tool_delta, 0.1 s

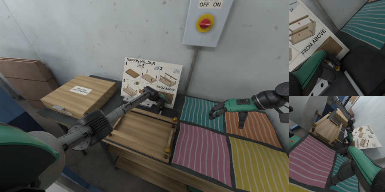R 359 432 323, 0 100 1, -89 0 46, 96, tips 15 -12 123, 21 106 124, 4 106 125, -13 107 122, -28 104 102. L 101 579 561, 1 100 0, -56 1 -83, 16, tips 15 -32 125, 24 -62 125, 6 -62 125, -10 -40 66, -21 -39 60. Base. Head 22 38. Camera 601, -1 65 76, 100 2 0

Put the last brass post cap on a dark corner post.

R500500500t500500500i500500500m500500500r500500500 L500500500500500500484t501488496i499505498m500505497r500500497l500500498 B500500500 E501499
